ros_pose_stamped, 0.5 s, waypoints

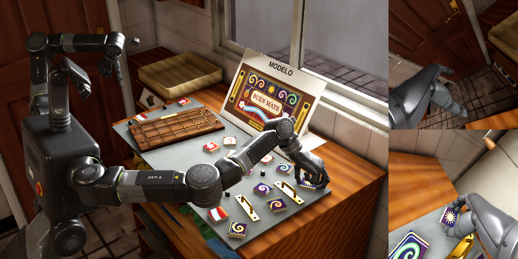R 674 -505 907, 0 0 -100, 54 -84 0, 51, tips 15 14 125, 24 80 126, 6 80 125, -10 40 66, -21 39 59. L 412 380 1034, 0 0 -100, 8 -100 0, 96, tips 15 12 123, 23 -103 125, 6 -107 126, -10 -40 66, -21 -39 60. Base. Camera -169 -1190 1811, 44 71 -54, 83 -56 -7
right_pose: {position: {x: 0.6736, y: -0.5047, z: 0.9068}, orientation: {x: 0.960, y: 0.281, z: 0.002, w: 0.000}}
right_gripper: {position: 0.0505}
right_thumb: {thumb_x: 0.0151, thumb_y: 0.0144, thumb_z: 0.1245}
right_index: {index_x: 0.0238, index_y: 0.0800, index_z: 0.1255}
right_middle: {middle_x: 0.0060, middle_y: 0.0799, middle_z: 0.1254}
right_ring: {ring_x: -0.0100, ring_y: 0.0401, ring_z: 0.0657}
right_little: {little_x: -0.0212, little_y: 0.0393, little_z: 0.0592}
left_pose: {position: {x: 0.4122, y: 0.3798, z: 1.0342}, orientation: {x: -0.999, y: -0.038, z: -0.001, w: 0.001}}
left_gripper: {position: 0.0960}
left_thumb: {thumb_x: 0.0152, thumb_y: 0.0120, thumb_z: 0.1229}
left_index: {index_x: 0.0234, index_y: -0.1030, index_z: 0.1252}
left_middle: {middle_x: 0.0062, middle_y: -0.1065, middle_z: 0.1256}
left_ring: {ring_x: -0.0100, ring_y: -0.0402, ring_z: 0.0662}
left_little: {little_x: -0.0214, little_y: -0.0387, little_z: 0.0599}
base: {forward: 0.0000, left: 0.0000, turn_left: 0.000}

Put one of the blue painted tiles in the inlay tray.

right_pose: {position: {x: 0.6735, y: -0.5035, z: 0.9167}, orientation: {x: 0.959, y: 0.283, z: 0.001, w: 0.000}}
right_gripper: {position: 0.0291}
right_thumb: {thumb_x: 0.0160, thumb_y: 0.0284, thumb_z: 0.1227}
right_index: {index_x: 0.0228, index_y: 0.0702, index_z: 0.1247}
right_middle: {middle_x: 0.0059, middle_y: 0.0709, middle_z: 0.1236}
right_ring: {ring_x: -0.0100, ring_y: 0.0401, ring_z: 0.0636}
right_little: {little_x: -0.0210, little_y: 0.0393, little_z: 0.0577}
left_pose: {position: {x: 0.4120, y: 0.3799, z: 1.0342}, orientation: {x: -0.999, y: -0.038, z: -0.001, w: 0.001}}
left_thumb: {thumb_x: 0.0154, thumb_y: 0.0126, thumb_z: 0.1228}
left_index: {index_x: 0.0239, index_y: -0.1056, index_z: 0.1249}
left_middle: {middle_x: 0.0063, middle_y: -0.1059, middle_z: 0.1255}
left_ring: {ring_x: -0.0102, ring_y: -0.0404, ring_z: 0.0670}
left_little: {little_x: -0.0212, little_y: -0.0386, little_z: 0.0602}
base: {forward: -0.0001, left: -0.0002, turn_left: 0.000}
